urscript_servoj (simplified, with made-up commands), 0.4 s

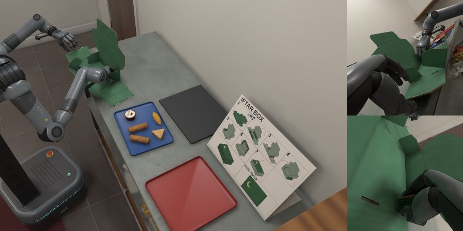R joints 0 27 -15 120 35 -56 -42, 558 -184 19, 48 -8 -87, 47 86 18, 0, tips 13 40 121, 24 53 122, 6 57 123, -14 60 121. L joints 10 32 4 99 99 -77 -64, 544 195 65, 17 -56 -81, -24 77 -59, 44, tips 17 -16 124, 26 -77 124, 6 -77 125, -15 -77 121. Torso joints 634. Base. Camera -158 -1345 1128, 50 47 -73, 69 -73 0
right: servoj([-0.0056, 0.4777, -0.2619, 2.0860, 0.6108, -0.9704, -0.7413])
right: rq_move(255)
right: set_thumb([0.013, 0.040, 0.121])
right: set_index([0.024, 0.053, 0.122])
right: set_middle([0.006, 0.057, 0.123])
right: set_ring([-0.014, 0.060, 0.121])
left: servoj([0.1809, 0.5559, 0.0760, 1.7249, 1.7288, -1.3436, -1.1172])
left: rq_move(137)
left: set_thumb([0.017, -0.016, 0.124])
left: set_index([0.026, -0.077, 0.124])
left: set_middle([0.006, -0.077, 0.125])
left: set_ring([-0.015, -0.077, 0.121])
set_torso([0.634])
set_base([0.000, 0.000, 0.0000])

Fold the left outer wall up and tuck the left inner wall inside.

right: servoj([-0.0084, 0.4739, -0.2728, 2.0636, 0.6136, -0.9699, -0.7443])
right: set_thumb([0.019, 0.051, 0.117])
right: set_index([0.024, 0.048, 0.121])
right: set_middle([0.006, 0.056, 0.123])
right: set_ring([-0.014, 0.057, 0.120])
left: servoj([0.1825, 0.5436, 0.0615, 1.7066, 1.7186, -1.3350, -1.1350])
left: rq_move(136)
left: set_thumb([0.016, -0.015, 0.123])
set_base([0.000, 0.000, -0.0002])
